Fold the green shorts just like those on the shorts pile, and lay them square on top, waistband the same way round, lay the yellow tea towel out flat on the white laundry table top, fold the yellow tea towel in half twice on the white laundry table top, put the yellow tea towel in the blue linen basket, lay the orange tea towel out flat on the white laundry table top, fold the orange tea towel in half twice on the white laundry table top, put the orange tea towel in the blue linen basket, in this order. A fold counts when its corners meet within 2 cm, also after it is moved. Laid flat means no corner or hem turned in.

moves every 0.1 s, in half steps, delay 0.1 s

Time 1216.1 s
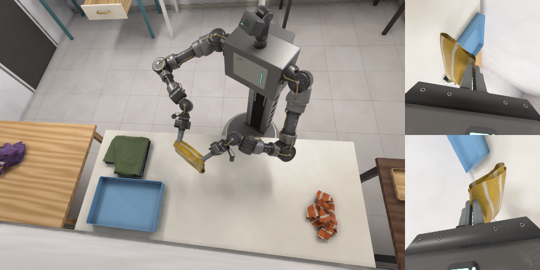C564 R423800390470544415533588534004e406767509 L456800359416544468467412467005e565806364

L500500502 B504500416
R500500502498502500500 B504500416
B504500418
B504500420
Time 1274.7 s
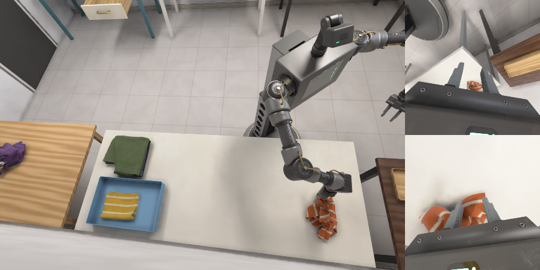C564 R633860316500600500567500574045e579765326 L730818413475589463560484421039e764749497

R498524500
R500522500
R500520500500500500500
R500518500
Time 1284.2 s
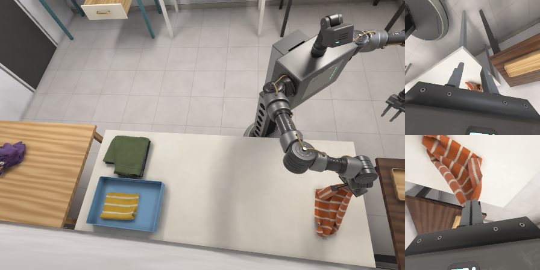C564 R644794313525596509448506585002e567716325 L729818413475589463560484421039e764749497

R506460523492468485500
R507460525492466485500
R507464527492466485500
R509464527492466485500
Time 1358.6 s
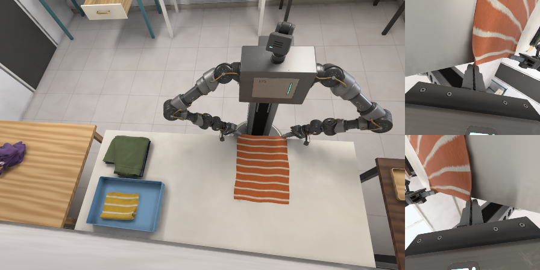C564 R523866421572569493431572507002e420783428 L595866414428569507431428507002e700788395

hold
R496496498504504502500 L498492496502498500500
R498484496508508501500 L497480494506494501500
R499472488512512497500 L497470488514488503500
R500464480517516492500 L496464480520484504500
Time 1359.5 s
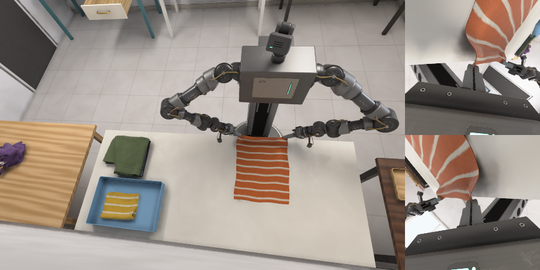C564 R522856413576565493441573535002e417776426 L594855406424564508436427478002e703781393

R496472462525520489500 L496470460525480506500e502472482
R496470462525520489500 L496468462527482505500e502472484
R494468464525518487500 L496468464527482507500e505476489
R497468466525518485500 L497470466527484509500
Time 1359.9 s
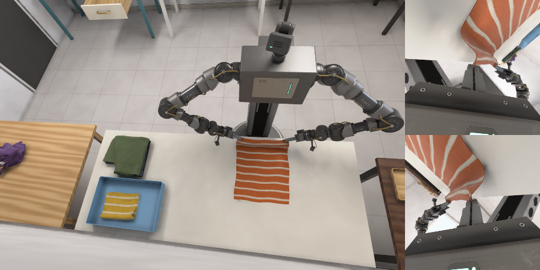C564 R521850405580560493453569555002e416772425 L593849398420559509443430456002e703776390

R497468468525516485500 L497468466527484509500
R497468466525516485500 L497468466527484509500
R497470466525516485500 L497468466527484509500
R497468466525516485500e497484494 L496468464527484509500
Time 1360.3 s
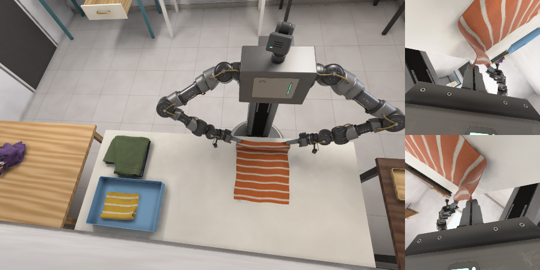C564 R520843398585553493467562572002e415769425 L592842391415552511454437437002e705772389

R496468464525516485500 L497468466527484509500
R496470464525516485500 L499470466527484509500
R497470466525516485500 L496470464527484509500
R494470464525516485500 L496470462527484509500
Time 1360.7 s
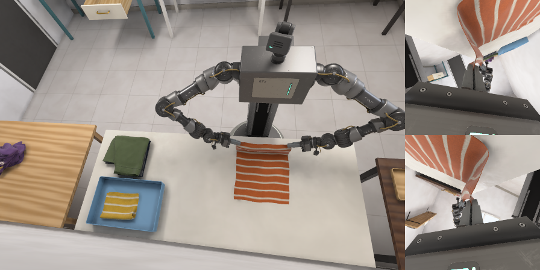C564 R520836391589545492483550585002e414767424 L592836383411544510466449421002e705770389

R494468462525514487500 L496468462527486507500
R496466462525512489500 L496466462529488505500
R498466460525512489500 L496466462529490505500
R498466462525510489500 L496466460527490505500
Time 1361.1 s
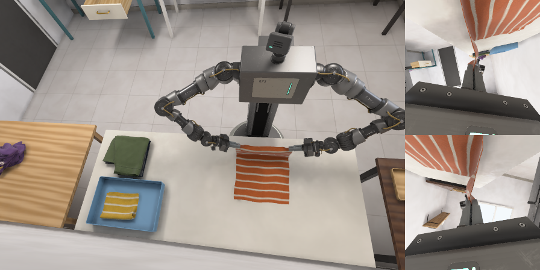C564 R519829383592538491495534594002e414765423 L591829375408538510476465409002e705768388

R496466462523510490500 L496466460525490506500
R494466460523510490500 L494466460525490506500
R496468458525510487500 L494468458527490507500
R496474456527510487500 L496472456529490507500
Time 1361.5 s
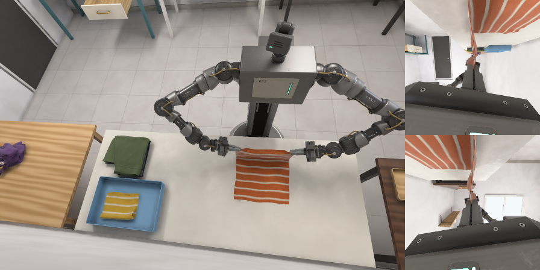C564 R518822374594533491504517598002e415764421 L590822367406532510483482403002e705766386

R495480454527510487500e508498479 L495480454531490507500e490496483
R495486452529512489500 L495486452531490505500
R495496450530512497500 L495496450528490497500
R495506452528512503500 L495506450527488491500
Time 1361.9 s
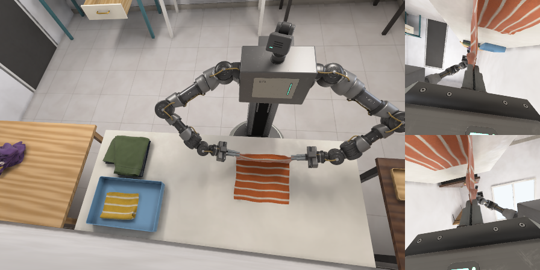C564 R517819364595528490512496599002e416764417 L589819357404527510490503401002e702766382

R495514452529510507500 L495514452527488487500
R495520454529510507500 L495520454527490487500
R495522454527510507500 L495522454525490487500
R493526454527510505500 L495526454525490487500
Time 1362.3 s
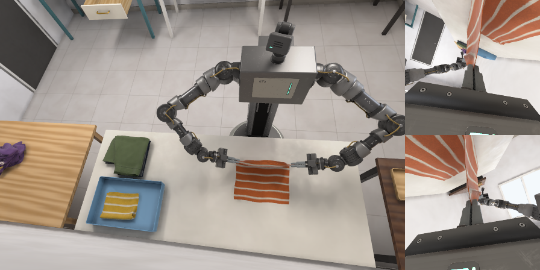C564 R516823355593535489520477595002e420765410 L588822347406534509499523403002e698767377

R494528456527510505500 L495528454525490487500
R496530458527510507500 L496528456527490489500
R496528458527512507500 L496528458527488487500
R496528460529514507500 L496530460527488487500
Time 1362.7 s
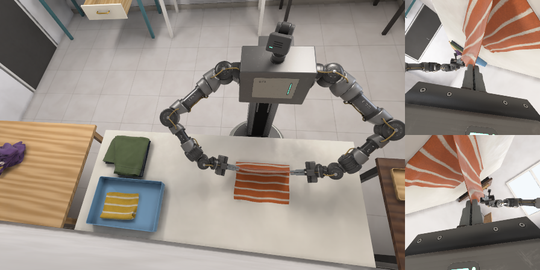C564 R515829345591541490528460587002e425766403 L587828337409540509509541409002e692768372

R494530462529514509500 L496530460525486485500
R494532464527516509500 L496530462525484485500
R494532464527516509500 L496532464525484485500
R497534466527516509500 L497534466525484485500
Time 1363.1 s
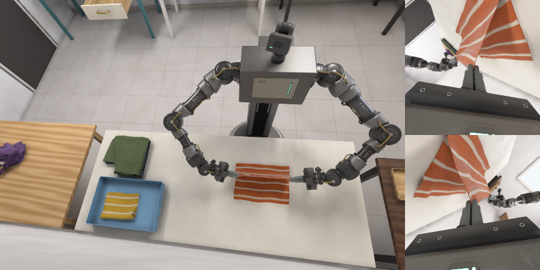C564 R514836338587548489540445573002e430768397 L586835329412547508523555420002e685770367

R497534466527516509500e529502467 L499536466525484485500e465502475
R495536468527516509500 L499536468525484485500
R495536468527516509500 L497536468527484485500
R497534470527516509500 L497534468525484485500
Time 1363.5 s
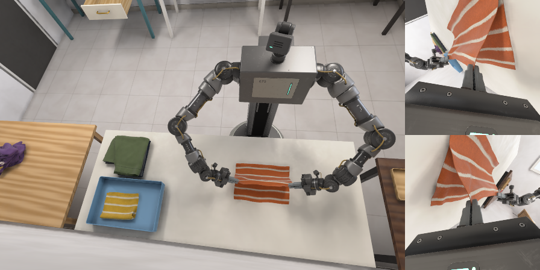C564 R513843331583556490551435556002e436770391 L585842323417555508537566435002e678771362

R497532470527518509500 L497532468525484485500
R495532470527518507500 L497532470525482487500
R495532472527520507500 L497530472525480487500
R497532472525520508500 L497530472523480488500
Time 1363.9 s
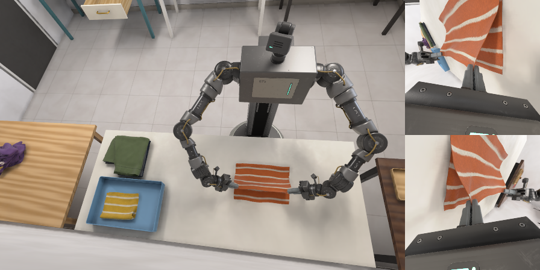C564 R512850324578562491560428535002e443772385 L584849316421561508551572453002e670773359

R497530472525520508500 L497530472523480488500
R497530474525520508500 L497530474523480488500
R498524480521516506500 L498524480517484490500
R499516486515512505500 L499516486511490493500
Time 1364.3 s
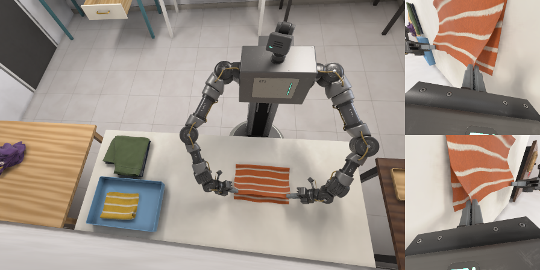C564 R511856319574567492567427514002e451774380 L584855311425566507562573472002e662775356

R497508494 L499508494508494495500
hold
hold
R500498500
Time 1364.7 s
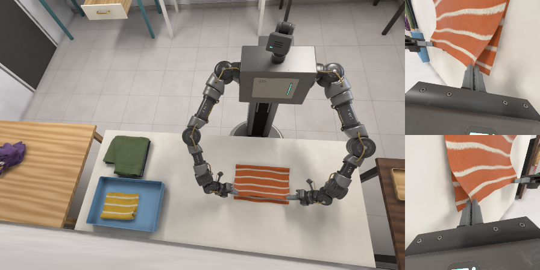C564 R511857318573568492568428510002e453775380 L584856310426567508564573476002e659776355

hold
hold
hold
R500500498
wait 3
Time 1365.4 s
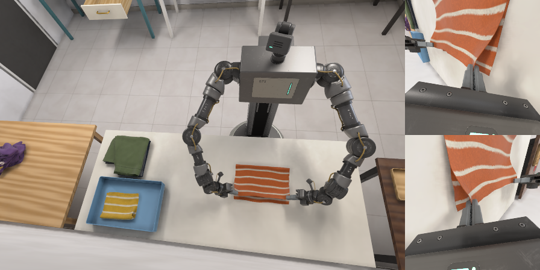C564 R511857318573568492568428510002e453775379 L584856310426567508564573476002e660776355

R500502498502502502500 L500504498
R500504496 L499506494502498498500
R501508492504504502500 L499510492504496498500
R499510490506506501500 L501512488506494497500
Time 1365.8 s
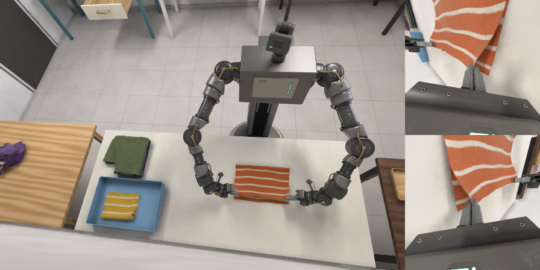C564 R511858317572568492569428508002e455775378 L584857309427568508565573478002e658776355

R501512490506506501500 L501516488506494497500
R501512490506504501500 L499516488506494495500
R501514490506504501500 L497514490504494496500
R501512490504504502500 L499514490504496496500
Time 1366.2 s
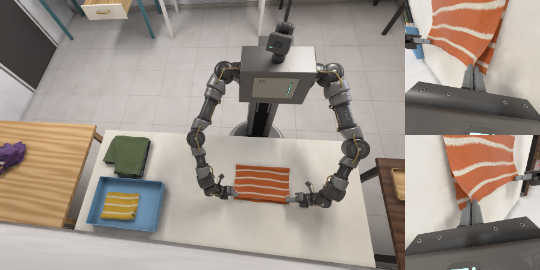C564 R511861315572569493570428502002e460776376 L583861306428569507568572483002e653778354

R499514490504506504500 L501516490504496498500
R499514492504504504500 L499516492504496498500
R499512494 L499514494504496498500
R502508496502502502500 L499508494
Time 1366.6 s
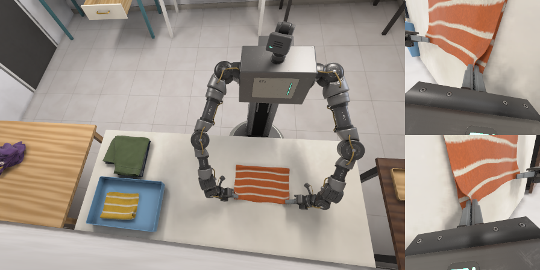C564 R511864313570571493571429499002e465778374 L583864305429570507569571487002e648779353

R500504498 L500504498
hold
L500500500
hold
R500500500500500500512 L500498500500500500512
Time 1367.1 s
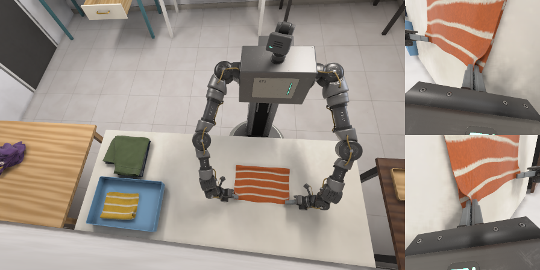C564 R511864313570571493571430498002e466778374 L583865304429570507569571487002e647779353

R504496500 L496496500
R508494499 L494492501
R506494499
hold
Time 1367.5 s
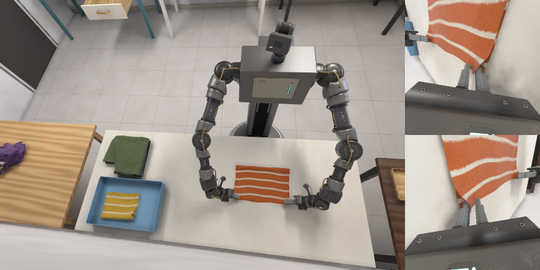C564 R512863313570571493571430498014e465778374 L582863304429570507569571487014e647779353

hold
hold
R494498501500500498500 L504500500
R488498503500500498503 L510498501500500498503
R482498504 L518496500
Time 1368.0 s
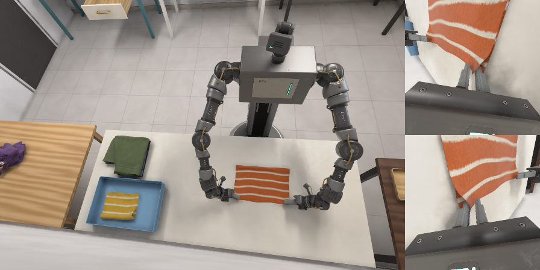C564 R511863313570571493571429498014e465778374 L583864304430571507570571487014e648779353

R478496502500500500505 L522494498500500500505
R476494502 L524494498
R476494502500500500503 L524494498500500500504
R476492502498498500500 L522492500500500498500
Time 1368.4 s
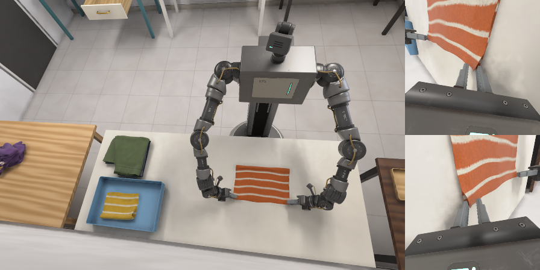C564 R506862313570571493571429498022e462777375 L588862304430571507570570487023e651777353

R478488502496496500503 L520490500500500496504
R478486504494496501500 L520486500499500494500
R482484506494494501500 L516482500499500494503
R484482506494494501500 L512480501499500494500
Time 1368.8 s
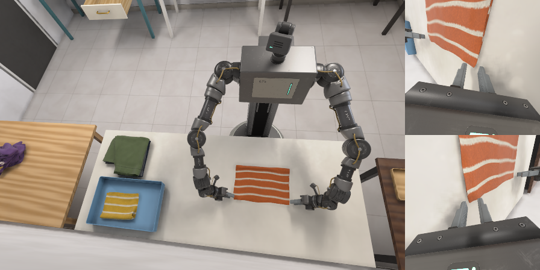C564 R502860314570571492571430503025e458775376 L592860304432573507572568487030e655775353

R486480505494494501504 L512480503501500494504
R486478505496494500500 L512480503499500494500
R488478505496496500500 L508478503500500496500e520476498
R492482505496496498500 L506482503500500496500
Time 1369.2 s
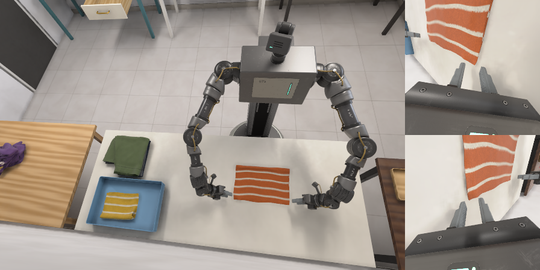C564 R499855315570571493571430508029e453771378 L595855304435576506575565487034e659770353

R494486503 L502486502
R498492500498498500500
L502498500
hold
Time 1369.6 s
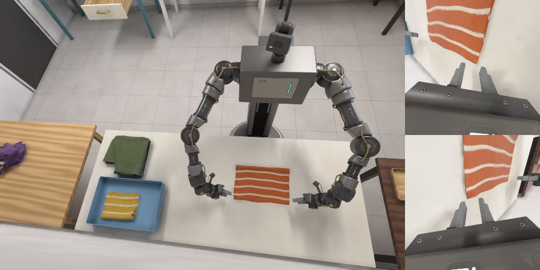C564 R499853315571570492571430510029e452770378 L595853304436577507576564487034e660769353

hold
R495494511496494500500 L491494509499500494508
R488488521490488501503 L482488518499500488522
R479482532482482502500e450476527 L471482527498500482500
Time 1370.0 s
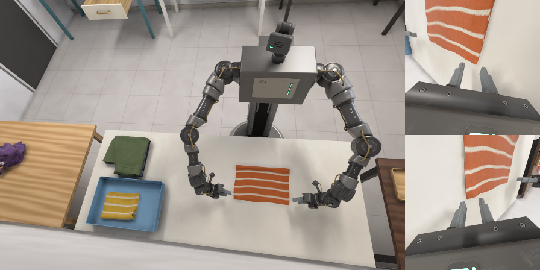C564 R498852317571571493571431515029e449769380 L593853306439579506578561487051e661767353

R476478543476476502500e441470536 L461482534498500476519
R475476547474474503500e441470538 L453484537497502474500
R477478549474474503500e446474540 L451488537497502472513
R478484546474474503500e453476537 L451494535497500474500
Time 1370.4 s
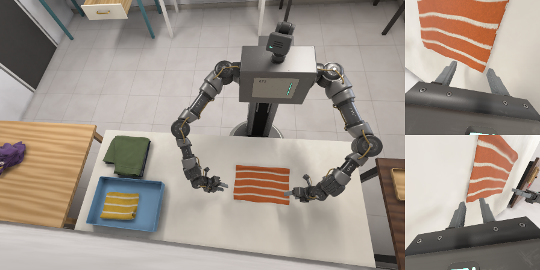C564 R493848326570571493567437540032e437763387 L585849313455589505588546485083e657763350

R481488548474472503500 L445498538497500474506
R483490548476474502503 L442504540500500476500
R484490546478476502500 L437508538498498478506
R486494544478478502500 L434514539498498480500e414496488
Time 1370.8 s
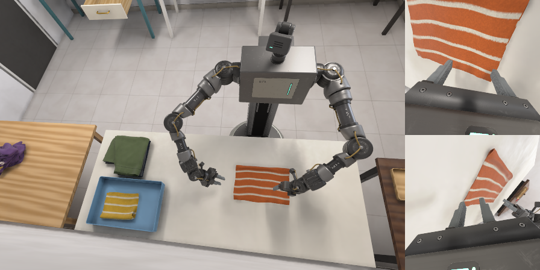C564 R489845336570571493559448562035e429759395 L572850321471596503594529485095e643761347

R488494543478478500500 L435518537498500480506
R488496545478478502500 L435520535498500480500
R488494545478478502500 L439524534498498480507
R491494547476476502500 L447526529498498478500
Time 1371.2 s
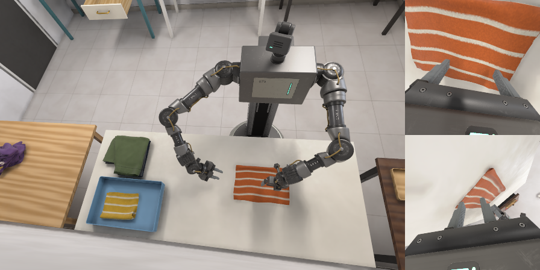C564 R486844346570571493548460578035e423756402 L559854329485599501598515486108e622762346

R491496549474474503500 L458528522498500478500
R493496549474472503500 L469526515498500484500
R495494549474474503500 L481526510499500490500
R497494549474474503500 L489528507499500494500
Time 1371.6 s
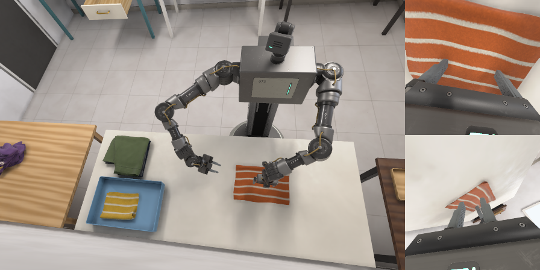C564 R485844356570571492532478592035e418754410 L552860332497600500599503486108e606765350

R498494544476474502500e484486526 L492526505500500496500
R498496536480478502500e488486521 L494522503500500496500
R499496526486484501500 L496516502
R499498514492492501500 L500510500
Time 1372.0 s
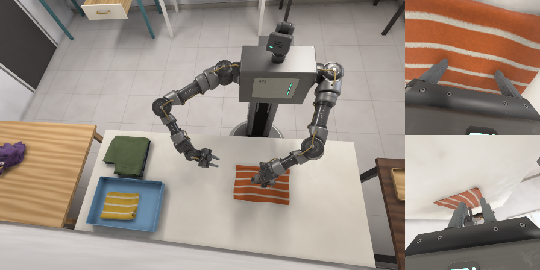C564 R484843364570571493518493598035e415752415 L550865333500600500599500486108e601768352

hold
hold
hold
hold
